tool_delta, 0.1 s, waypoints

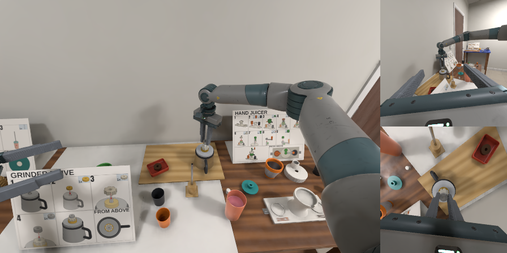R 79 554 626, 0 100 0, -76 0 64, 24. L -354 326 297, 82 9 56, 57 -7 -82, 128. Base. Camera 728, 0 59 80, 100 0 0

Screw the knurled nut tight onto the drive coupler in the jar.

R500501505500500501476 L500500499500500500500 B500499500
